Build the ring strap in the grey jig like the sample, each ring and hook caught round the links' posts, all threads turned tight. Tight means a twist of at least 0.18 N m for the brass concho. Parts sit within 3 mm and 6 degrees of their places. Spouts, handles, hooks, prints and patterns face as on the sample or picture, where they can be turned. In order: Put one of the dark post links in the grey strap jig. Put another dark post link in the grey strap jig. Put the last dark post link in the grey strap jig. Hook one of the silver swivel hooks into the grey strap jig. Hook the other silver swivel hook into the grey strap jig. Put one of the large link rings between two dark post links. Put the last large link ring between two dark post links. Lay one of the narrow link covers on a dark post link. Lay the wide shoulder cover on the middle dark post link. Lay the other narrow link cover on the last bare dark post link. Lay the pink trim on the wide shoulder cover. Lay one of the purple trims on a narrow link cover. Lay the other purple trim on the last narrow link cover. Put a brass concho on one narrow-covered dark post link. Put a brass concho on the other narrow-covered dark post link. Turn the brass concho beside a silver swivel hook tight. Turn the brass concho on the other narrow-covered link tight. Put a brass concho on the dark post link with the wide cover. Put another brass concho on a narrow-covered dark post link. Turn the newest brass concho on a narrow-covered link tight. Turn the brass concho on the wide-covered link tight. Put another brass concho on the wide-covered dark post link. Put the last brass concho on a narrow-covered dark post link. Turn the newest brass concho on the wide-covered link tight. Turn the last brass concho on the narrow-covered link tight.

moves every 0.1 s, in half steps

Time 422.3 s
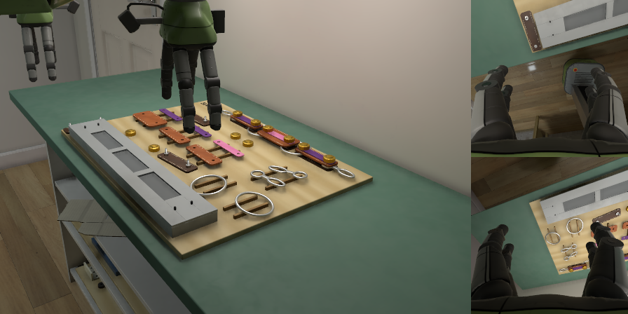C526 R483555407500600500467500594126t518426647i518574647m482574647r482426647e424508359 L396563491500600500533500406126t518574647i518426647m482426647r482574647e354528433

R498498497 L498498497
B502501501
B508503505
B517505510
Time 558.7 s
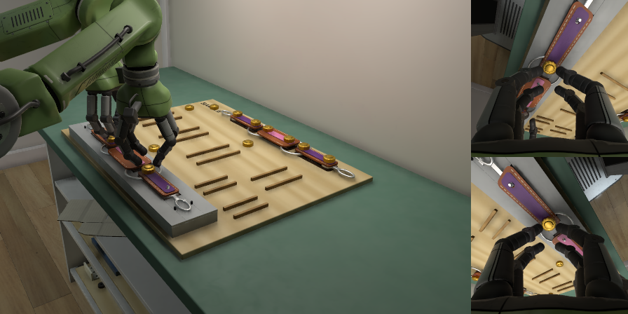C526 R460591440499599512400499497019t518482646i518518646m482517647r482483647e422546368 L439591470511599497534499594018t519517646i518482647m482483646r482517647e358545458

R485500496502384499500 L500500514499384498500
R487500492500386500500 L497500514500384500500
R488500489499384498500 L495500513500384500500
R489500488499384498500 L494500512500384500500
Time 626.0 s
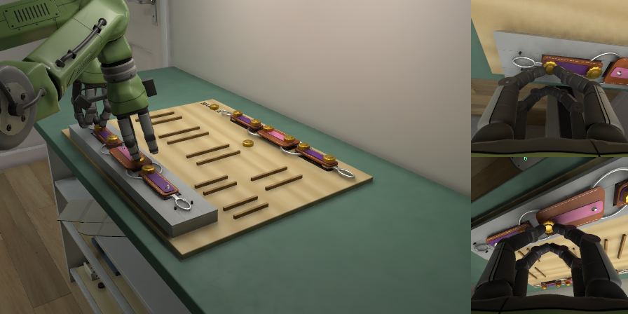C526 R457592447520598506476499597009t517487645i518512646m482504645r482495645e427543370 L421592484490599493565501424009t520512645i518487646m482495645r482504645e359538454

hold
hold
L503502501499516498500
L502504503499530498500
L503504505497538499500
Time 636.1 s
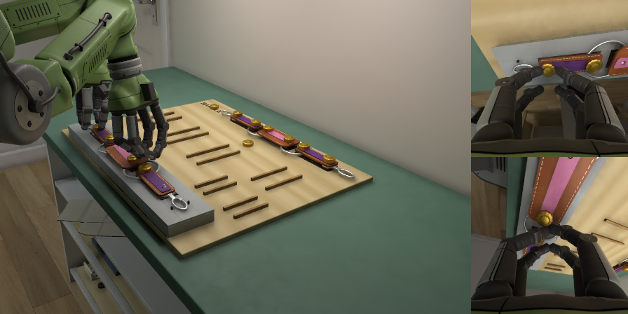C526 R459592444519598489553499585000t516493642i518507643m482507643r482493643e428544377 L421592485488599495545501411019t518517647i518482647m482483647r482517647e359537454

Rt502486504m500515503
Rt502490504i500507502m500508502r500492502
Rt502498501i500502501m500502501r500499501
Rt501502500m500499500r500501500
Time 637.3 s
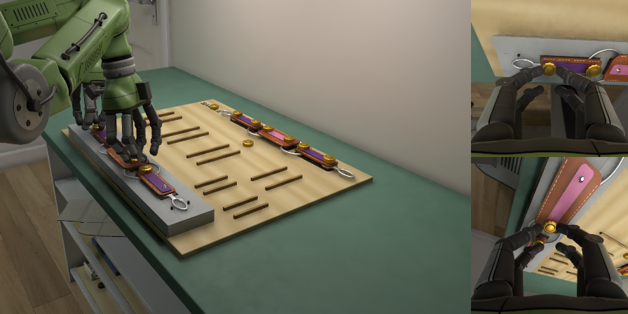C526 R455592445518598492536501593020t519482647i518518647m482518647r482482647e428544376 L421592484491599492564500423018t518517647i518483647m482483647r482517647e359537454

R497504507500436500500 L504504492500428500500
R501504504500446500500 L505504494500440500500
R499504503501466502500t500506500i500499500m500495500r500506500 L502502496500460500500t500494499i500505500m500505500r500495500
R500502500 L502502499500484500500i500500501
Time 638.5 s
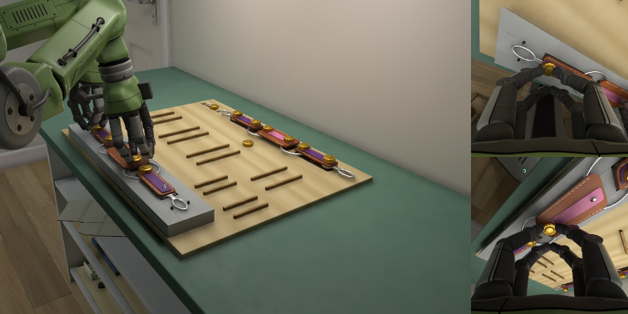C526 R455593446519598499503500600014t519485646i518515646m482506645r482496646e428544373 L422593483494599490588500452010t518511645i518485646m482494646r482506646e358540453

Rt500518492i500473487m500476486r500524485 L499502498t500495499i500510497m500508497
Rt500511495i500481491m500481490r500519489 Lt500495499i500510497m500509496r500491496
Rt500512495i500480491m500480490r500520489 Lt500494498i500511496m500511495r500489495
Ri500479490m500478489r500522488 Lt500493497i500513495m500512494r500488494
Rt500513494i500477489m500477487r500523487 Lt500492497i500514495m500513494r500487494
Rt500514493i500476488m500476486r500524486 Lt500492496i500516494m500514493r500486493
Rt500515493i500475488m500475486r500525485 Lt500491496i500517493m500515492r500485492
Ri500474487m500474485r500526484 Lt500490495i500518492m500516491r500483491
Rt500517492i500473486m500473484r500527483 Lt500489495i500519492m500518491r500482491
Rt500518491i500472485m500472483r500528482 Lt500488494i500520491m500519490r500481490
Ri500471484m500471482r500529481 Lt500487494i500522490m500520489r500480489
Rt500519490i500470483m500470481r500530480
R501504497499506498500t500520490i500469482m500469480r500531479 L499504498498506501500t500485493i500524489m500522488r500478488
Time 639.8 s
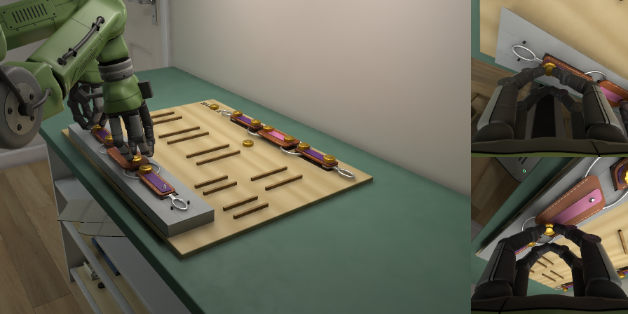C526 R455593446519598499503500600009t519488645i518513645m482506645r482496645e428544373 L422593483494599490588500452009t518511646i518486646m482495645r482505645e358540453

R499504496499516498500t500521489i500468481m500468479r500532478 L497504499498518501500t500484492i500525487m500523486r500477486
R499504496499524498500t500522488i500467480m500468478r500533477 L496504501500526500500i500526487m500524486r500476486
R501504494500528500500i500466479m500467477r500534476 L496504501500528500500t500483491i500528486m500525485r500475485
R501504494500522500500t501523487i500465478m500466476r500535475 L497504502500524500500t499482491i500529485m500526484r500474484
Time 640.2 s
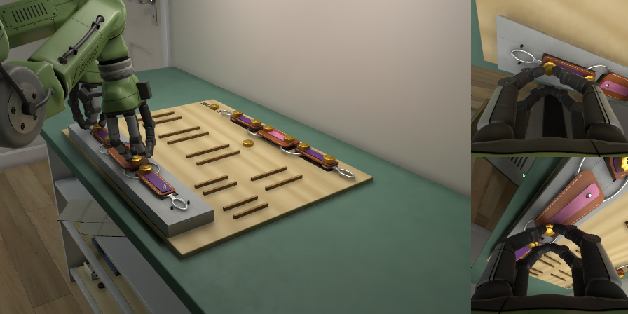C526 R455593446518598496519500598009t518488645i518513645m482505645r482496645e428545374 L421592484493599490579500439009t520511646i518486646m482495645r482505645e358539453

R502504496499512498500t501524487i500464477m500465475r500536474 Lt499481490i500530484m500527483r500473483
R502504496499506498500t501524486i500463476m500464474r500537473 Lt498480489i500531483m500528482r500472482
Rt501525485i500462475m500463472r500537471 L499504498499504503500t498479489i500532482m500529481r500471481
Rt501526485i500461474m500462471r500538470 Lt498478488i500533481m500530480r500470480
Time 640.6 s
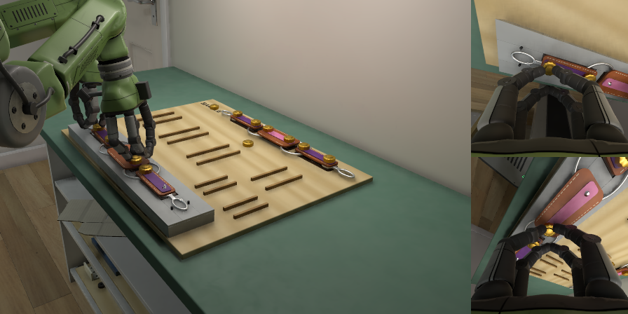C526 R455593446519598496522500598008t517488645i518513645m482505645r482496645e428545374 L421592484493599491577500437009t520511646i518486646m482495645r482505645e359539453

Rt501526484i500460473m500461470r500539469 Li500534480m500531479r500469479
R502504496499504498500t501527483i500459472m500461469r500540468 L497504499500508500500t498477487i500535479m500532478r500468478
R504504495499510498500t501528483i500459471m500460468r500540467 L497504499500514500500t498476486i500536478m500533477r500467477
R503504493499514498500t501529482i500458470m500459467r500541466 L497504499498520501500i500537477m500534476r500466476
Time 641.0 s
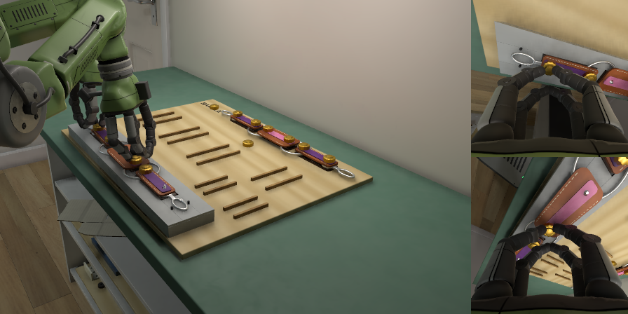C526 R454593446519598495525500597008t517488645i518513645m482505645r482496645e428545374 L421592484492599491574500433009t520511646i518486646m482495645r482505645e358539453

R503504493497518499500i500457469m500458466r500542465 L497504499498522501500t498475485i500538476m500535475r500465475
R503504493497516499500t502530481i500456468m500458465r500542464 L498504501500520500500t498474484i500539475m500536474r500465474
Lt498473484i500540474m500536473r500464473
Lt498472483i500541473m500537472r500463472
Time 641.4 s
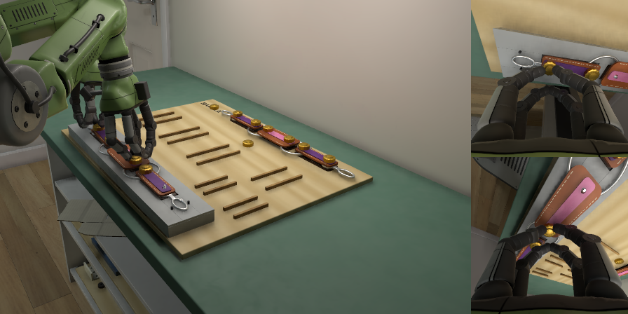C526 R454593446518598493532501595008t517489645i518513645m482505645r482496645e428545375 L421592484492599492568499427009t521511646i518486646m482495645r482505645e358538453

L499504498499504503500t498471482i500541471m500538470r500462470
Li500542470m500539469
Lt497470480i500543469m500539468r500461468
R502500499500500500500 L502500499500500500500i500544468m500540467r500460467
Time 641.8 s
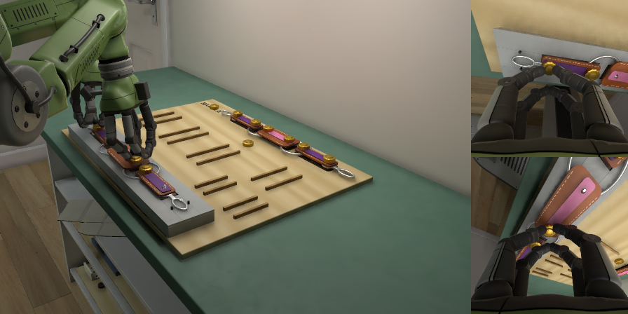C526 R454593446518598493532501595008t517488645i518513645m482505645r482496645e428545375 L421592484491599492568500427009t521511646i518486646m482496645r482505645e359538454

Lt497469479i500545467m500541466r500459466
hold
Lt498468479i500546466m500542465r500459465
R500500500500500500500 L500500500500500500500
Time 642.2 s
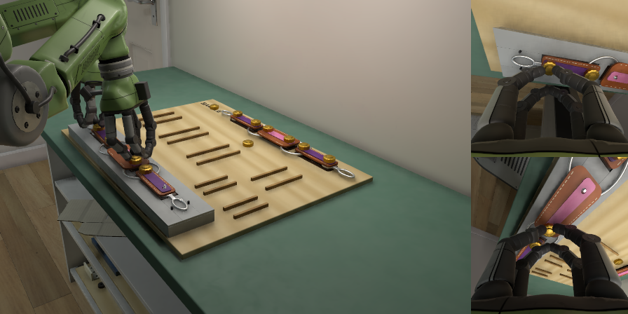C526 R454593446518598494531501595008t517488645i518513646m482505645r482496645e428545375 L421592484491599492569500428009t520511646i518486646m482496645r482505645e359538454

hold
Rm500459465r500541464 Lm500541465r500460465
Rm500460465r500540464 Lm500540465
Rt501529481i500457468m500461466 Lt498469479i500545466m500539466r500461466
Rt501522487i500465478m500471477r500529476 Lt498476486i500537477m500529477r500472478
Rt501508496i500486493m500494494r500505494 Lt499492496i500516493m500505495r500495495
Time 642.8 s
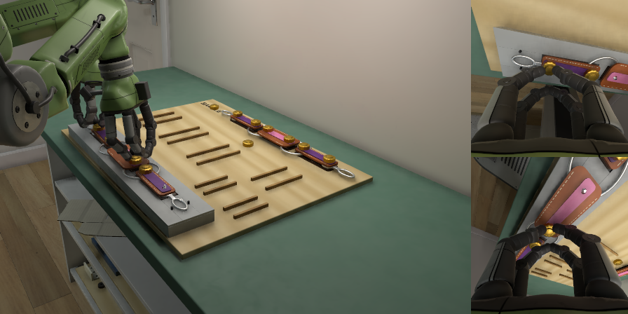C526 R454593446518598494530501595008t517488645i518513646m482506644r482497644e428545375 L421592484491599492569500428009t520511646i518486646m482496644r482505644e359538454

Rt501496502i500502501m500513502r500485502 Lt499504501i500499500m500486502r500514502
Rt501495502i500505501m500516503r500483503 Lt499506501i500497500m500483503r500516503
Rt502494502 Lt498507501
Rt501495502m500506502r500493502 Lt498506501m500493501r500507501
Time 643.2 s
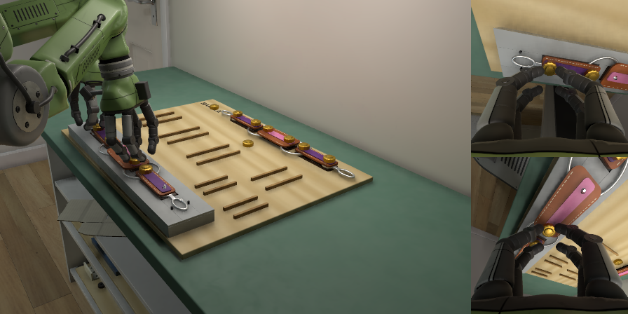C526 R454593446518598494531501595016t518484647i518516646m482519646r482482646e428545375 L421592484491599492569500428016t519516646i518484646m482481646r482518646e359538454

Rt501497501r500498501 Lt499502500m500499500r500501500
Rt500500499m500499500r500501500 Lt500499500m500501500r500499500
Rt500501499i500499500m500498500 Lm500502500
Lr500498500
R501498497m500498500r500502500 L499498498
R502494496499502498500 L499494498500504500500m500501500
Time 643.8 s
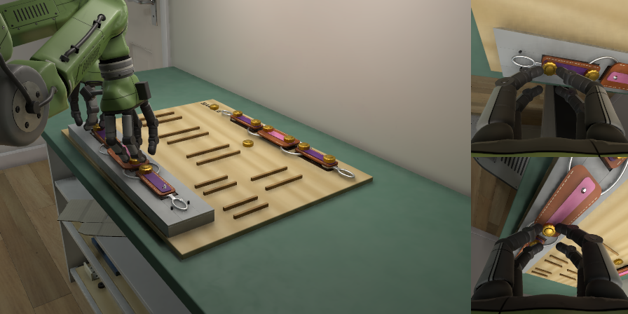C526 R454593446518598494531501595018t519482646i518516646m482519647r482481647e428545375 L421592484491599492569500428018t518517647i518483646m482481646r482518646e359538454

R504488495499504498500i500501500r500501500 L499488498500506500500t500498500i500502500m500501500
R505480497 L499482498t500497499i500503499m500503499r500498499
R509476503500494500500 L497478499500496500500t500490496i500513495m500513495r500487495
R522484519500476500500 L498484504500482500500t500499500i500500501m500501500r500499500
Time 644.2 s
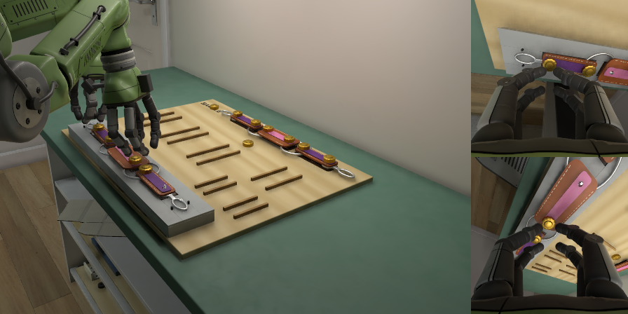C526 R456589446518598494529501596018t519483646i518517646m482518647r482482647e428544376 L420589484491599492569500427005t518511644i518490644m482488644r482512644e359537454

R540494533501456502500 L497494509502468499500t500495499i500507498m500507498r500493498
R560500549502436503500 L495498513503454498500t500505502i500495503m500496503r500504503
R572500559502424503500 L494500516505446497500
R579500565501418502500 L494500516505442497500i500495502
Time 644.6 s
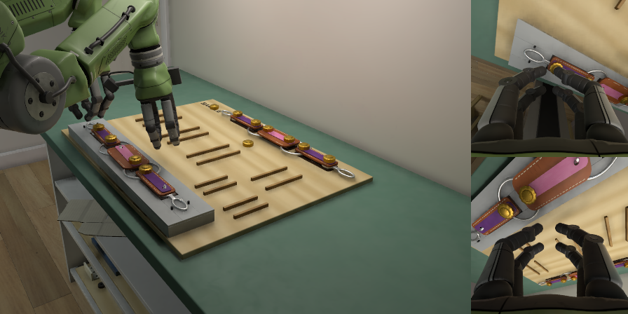C526 R467589455517599501490500600019t519483646i518517646m482518647r482482647e431544384 L420588487495600492587500450010t518514646i518487646m482487646r482514646e358538452

R580500567501416502500 L494500516504440499500
R580500567499416503500 L492500517504438499500
R579500565499416503500 L492500517504440499500i500499500
R581498565499416503500 L494500516506440501500
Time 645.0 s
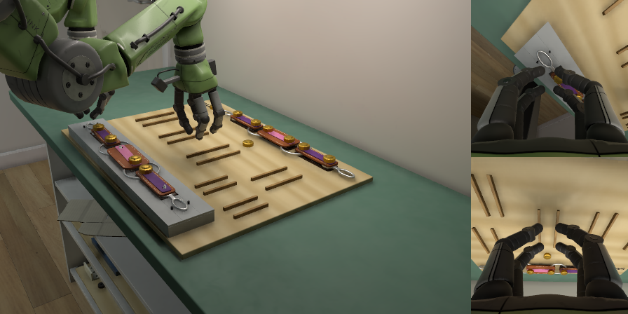C526 R485589471510599510430500571019t519483646i518517646m482518647r482482647e439541398 L419588491500600494600500497014t518515646i518485647m482485647r482515647e358540450

R580500567501416502500 L494500516506440501500
R580504567501416502500 L493500515506440501500
R576512564500418500500 L493500515506440501500
R572522559500424500500 L495504513506444501500
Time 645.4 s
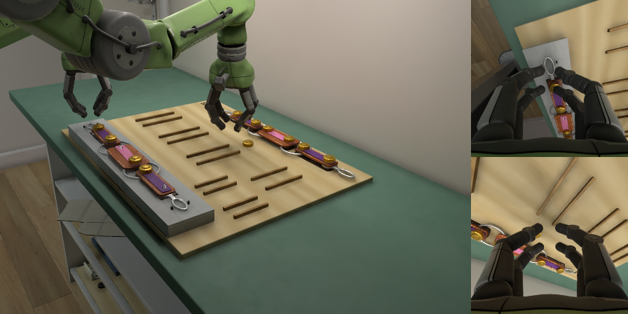C526 R501591485501599512402498521019t519483646i518517646m482518647r482482647e453534413 L417589495501600498592500539014t518515646i518485647m482485647r482515647e358542450

R563530553500432500500 L494508512504450502500
R543526538499452498500 L496506508504466502500
R524516520501472497500 L498504504501482502500
R506506505502488499500 L497500499500494500500
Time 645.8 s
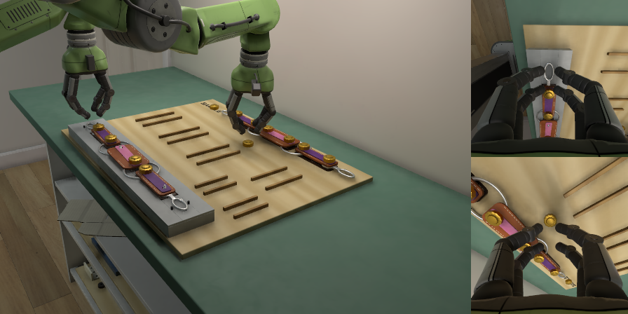C526 R510596492497599511401498490019t519483646i518517646m482518647r482482647e463526424 L417590497500600499582501558014t518515646i518485647m482485647r482515647e358543450

L498498497500498500500
hold
hold
L500500500
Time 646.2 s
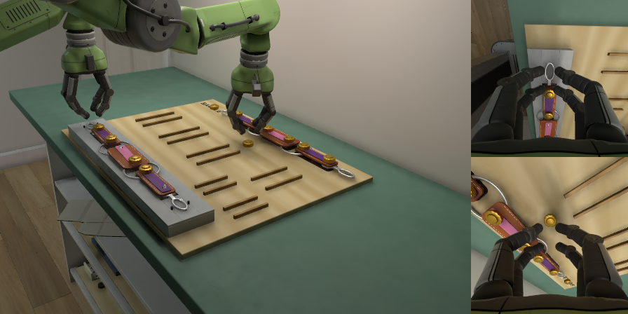C526 R509596492497599512401498490019t519483646i518517646m482518647r482482647e464526424 L417590497500600500582500558014t518515646i518485647m482485647r482515647e358543450

hold
hold
hold
hold
hold
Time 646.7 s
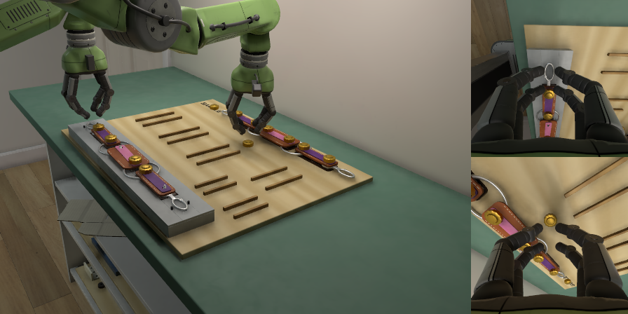C526 R509596492497599512401499490019t519483646i518517646m482518647r482482647e464526424 L417590497500600499582500558014t518515646i518485647m482485647r482515647e358543450

L499502498
L499506498502500499500
L499514498502498499500
L498522497
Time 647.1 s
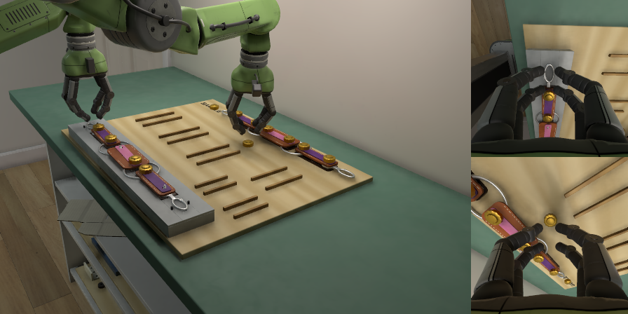C526 R510596492497599512401498490019t519483646i518517646m482518647r482482647e464526424 L417592497500600500581500558014t518515646i518485647m482485647r482515647e358543449

L498526497
L497526499
L499518498
L499510498
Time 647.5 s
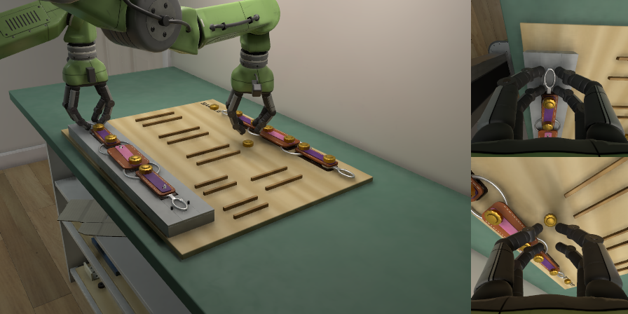C526 R509596492497599512401499490019t519483646i518517646m482518647r482482647e464526424 L417597497500600500581500558014t518515646i518485647m482485647r482515647e357544449

hold
hold
L499500498t500498500i500503500m500503500r500497500
Lt500496500i500506500m500505500r500495500
Lt500496500m500505500r500495500
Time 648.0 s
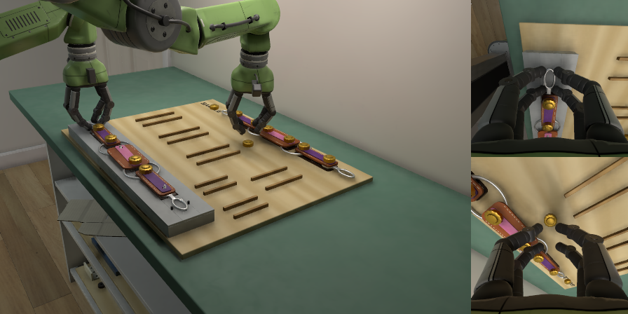C526 R509596492497599512401499490019t519483646i518517646m482518647r482482647e464526424 L417597497500600500581500559010t518513646i518487647m482487647r482513647e357544449

Lt500496500i500506500m500506500r500495500
Lt500495500i500506500m500501500r500499500
Lt500498499i500504498m500504498r500496498
Lt500496497i500509495m500510495r500491495
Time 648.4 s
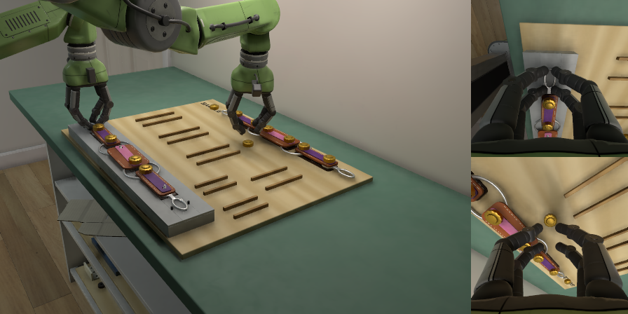C526 R509596492497599512401499490019t519483646i518517646m482518647r482482647e464526424 L417597497500600500581500559003t518510646i518491647m482490647r482510647e357544449

Lm500509496r500491496
Lt500496498i500508496m500509496
Li500509496m500510496r500490496
hold
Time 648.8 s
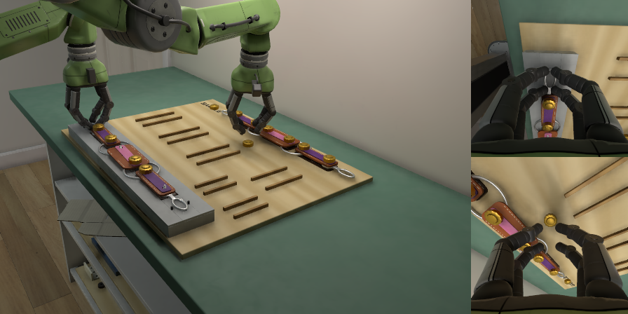C526 R510596492497599512401498490019t519483646i518517646m482518647r482482647e464526424 L417597497500600500581500558002t518509645i518492646m482491646r482510646e357544449

hold
L497500499
hold
L498500501500502500500
L498500501m500509496
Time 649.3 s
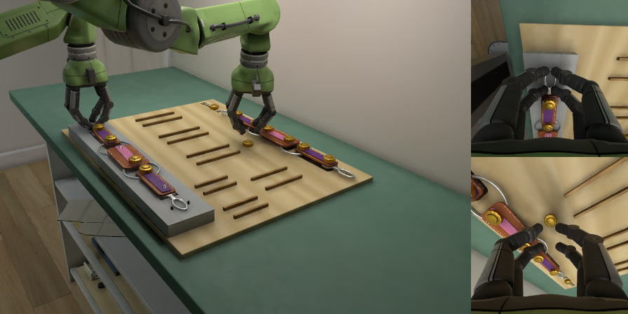C526 R510596492497599512401498490019t519483646i518517646m482518647r482482647e464526424 L417597497500600500581500558002t518509645i518492646m482491646r482511646e357544449

Lt500498499i500505497m500506497r500493497
Lt500503500i500498499m500499499r500500499
Lt500506501i500494500m500494500r500504500
Lt500506502i500493501m500494501r500505501
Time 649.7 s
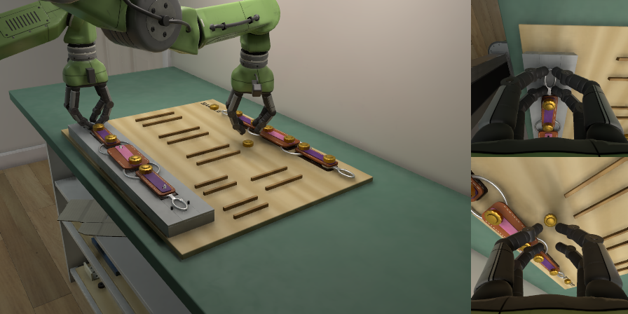C526 R510596492497599512401498490019t519483646i518517646m482518647r482482647e464526424 L417597497500600500582500558004t518510645i518491645m482490646r482511646e357544449

Lm500494501r500505501
L499498498m500498501
Li500499500m500499500
hold
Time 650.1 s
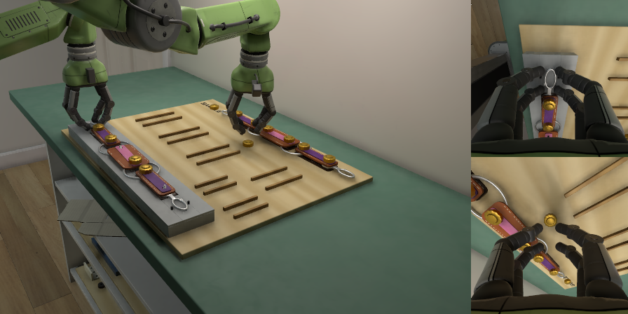C526 R509596492497599512401499490019t519483646i518517646m482518647r482482647e464526424 L416597497500600500582500558015t518515647i518485647m482484647r482516647e357544449

Lr500499500
L499498498r500499500
hold
hold
hold
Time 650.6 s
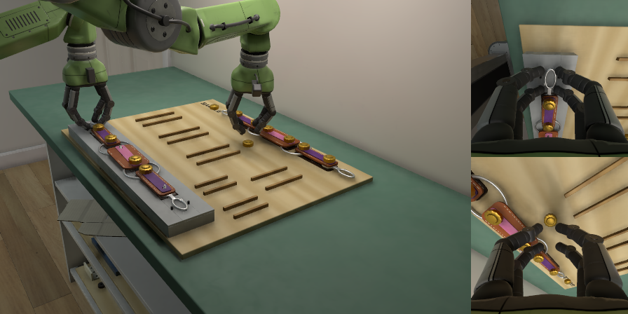C526 R509596492497599512401498490019t519483646i518517646m482518647r482482647e464526424 L416597497500600500582500558015t518516647i518485646m482484647r482515647e357544449

R499492498 L499492498
R499486498 L499482498t500502500i500498500m500498500r500503500
R499486498 L499468498
R499492498 L502460499r500502500
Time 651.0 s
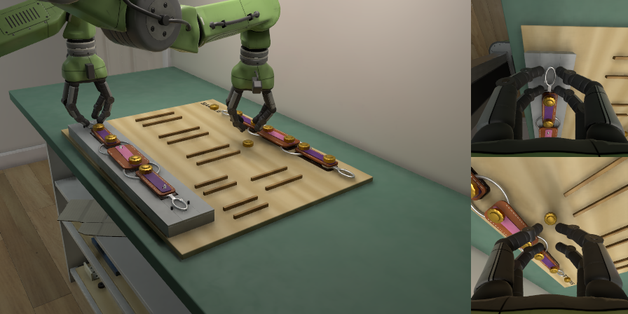C526 R510594492497599512401499490019t519483646i518517646m482518647r482482647e464526424 L416594497500600500582500558018t518517647i518483646m482483647r482517647e357544449

L508464504500498500500
R499496498 L519478514500494500500
L542490529499486498500
L564498543495480496500
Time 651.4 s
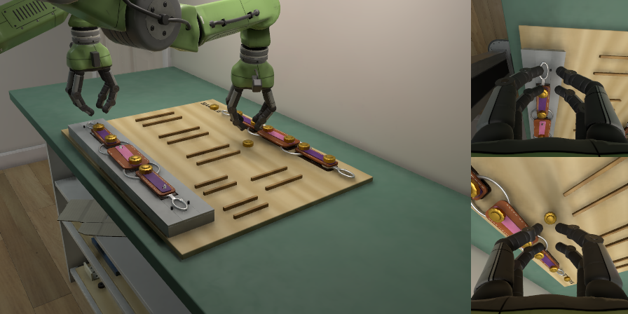C526 R509593492497599512401499490019t519483646i518517646m482518647r482482647e464526424 L421589500501600500579500562019t518518647i518483647m482483647r482517647e362544453

R498500501 L582498555494476495500
L587498559494474495500
L588498561497472495500
R496498498501500497500 L588498561497472495500
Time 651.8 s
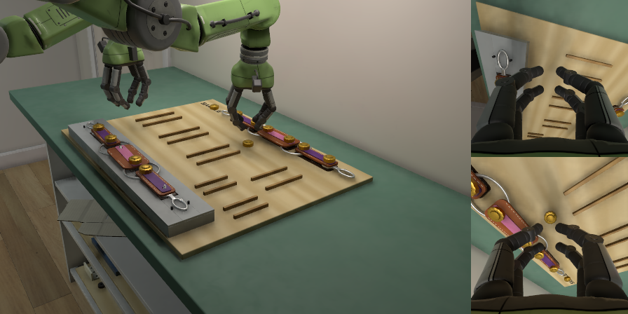C526 R510594493497599512401499490019t519483646i518517646m482518647r482482647e464526424 L439589513504600496566501575019t518518647i518483647m482483647r482517647e379545467

R496498498 L587496559497472492500
L587496559497472492500
R499498498 L587498559497472492500
R497498499 L590498560499472491500
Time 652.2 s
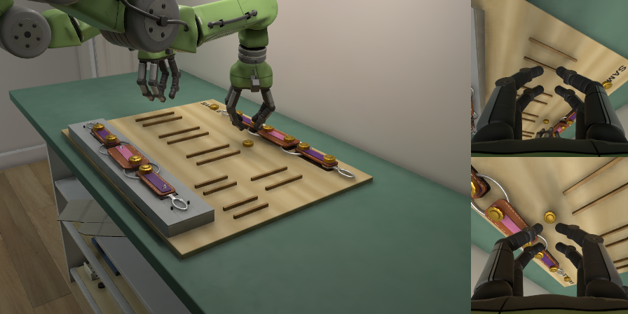C526 R509594493499599512401500490019t519483646i518517646m482518647r482482647e463526424 L455589524508599494552501585019t518518647i518483647m482483647r482517647e394542480

L590498560499472491500
L588498561499472491500
R499500498 L587502559499472491500
L587506559500474490500
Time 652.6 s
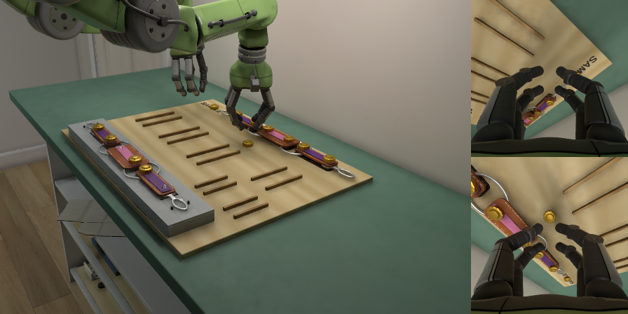C526 R509594493499599512401500490019t519483646i518517646m482518647r482482647e463526424 L476589539514599494532501595019t518518647i518483647m482483647r482517647e408534492

R497502499 L581516554502474492500
R496504498 L572524548502476492500
L549522532501484494500
R498502497 L529512517501492494500
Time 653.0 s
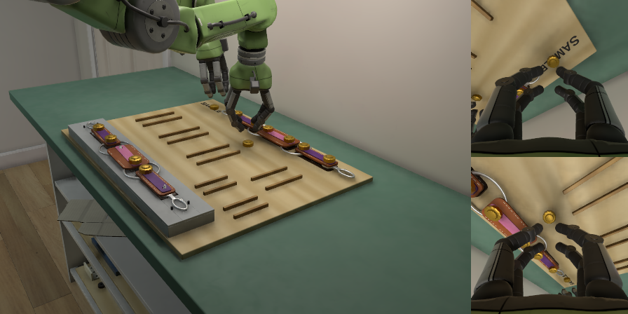C526 R509595493498599512401500490019t519483646i518517646m482518647r482482647e462526424 L491593549519598496517501599019t518518647i518483647m482483647r482517647e420523501

L509506503502496496500
hold
hold
hold
